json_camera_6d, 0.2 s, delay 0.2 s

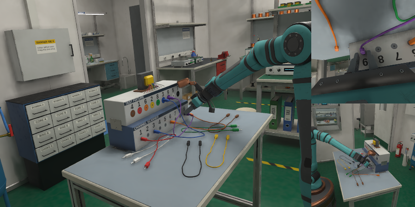R 180 44 1386, -54 58 61, -59 27 -76, 24. Camera 481, -9 -96 -26
{"arm": {"position": [0.180, 0.044, 1.386], "rotation": [0.604, 0.773, -0.195, -0.587, 0.265, -0.765], "gripper": 0.024}}

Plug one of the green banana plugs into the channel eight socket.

{"arm": {"position": [0.223, -0.016, 1.327], "rotation": [0.518, 0.793, -0.322, -0.750, 0.239, -0.617], "gripper": 0.024}}
